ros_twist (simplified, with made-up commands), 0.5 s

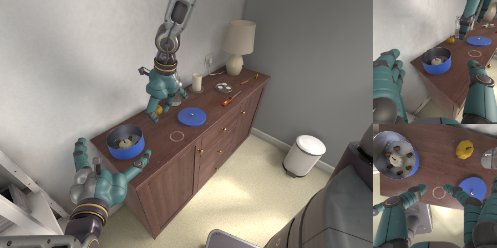R 672 -423 146, 21 -5 -98, -13 -99 2, 54, tips 0 -42 232, 37 164 207, 0 40 235, -37 164 207. L 724 -155 130, 46 -86 -22, -88 -43 -17, 202, tips 0 120 232, 37 -117 234, 0 -117 235, -37 -117 235. Camera 312 138 661, 28 -69 -67, -92 -38 0

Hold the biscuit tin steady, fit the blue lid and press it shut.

right_twist: {linear: {x: -0.098, y: -0.221, z: -0.012}, angular: {x: 0.02, y: 0.22, z: 0.10}}
right_gripper: {position: 0.054}
right_thumb: {thumb_x: 0.000, thumb_y: 0.000, thumb_z: 0.000}
right_index: {index_x: 0.000, index_y: 0.000, index_z: 0.000}
right_middle: {middle_x: 0.000, middle_y: 0.000, middle_z: 0.000}
right_ring: {ring_x: 0.000, ring_y: 0.000, ring_z: 0.000}
left_twist: {linear: {x: 0.067, y: -0.122, z: -0.129}, angular: {x: 0.02, y: 0.05, z: -0.04}}
left_gripper: {position: 0.202}
left_thumb: {thumb_x: 0.000, thumb_y: 0.000, thumb_z: 0.000}
left_index: {index_x: 0.000, index_y: 0.000, index_z: 0.000}
left_middle: {middle_x: 0.000, middle_y: 0.000, middle_z: 0.000}
left_ring: {ring_x: 0.000, ring_y: 0.000, ring_z: 0.000}
